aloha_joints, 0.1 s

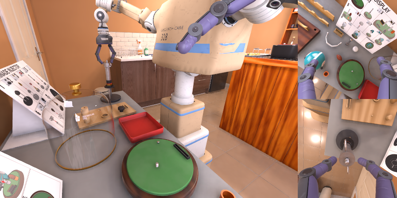R joints 134 52 -126 125 -76 20 147, 318 -347 1030, 0 0 -100, 99 17 0, 46, tips 0 -31 146, 0 31 147. L joints 19 112 3 140 -66 2 -87, 345 436 1114, 55 3 -83, 54 -78 33, 126, tips 0 75 146, 0 -74 147. Torso joints 535. Base. Camera 520 516 1139, -46 -80 -39, -87 50 1
[0.334, 1.960, 0.044, 2.441, -1.157, 0.043, -1.518, 1.00, 0.000, 0.075, 0.146, 0.000, -0.074, 0.147, 2.334, 0.915, -2.198, 2.184, -1.321, 0.344, 2.574, 0.36, 0.000, -0.031, 0.146, 0.000, 0.031, 0.147, 0.535, 0.000, 0.000, 0.000]

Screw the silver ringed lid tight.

[0.333, 1.960, 0.044, 2.441, -1.157, 0.042, -1.518, 1.00, 0.000, 0.075, 0.146, 0.000, -0.074, 0.147, 2.391, 0.903, -2.218, 2.182, -1.321, 0.391, 2.146, 0.36, 0.000, -0.031, 0.146, 0.000, 0.031, 0.147, 0.535, 0.000, 0.000, 0.000]
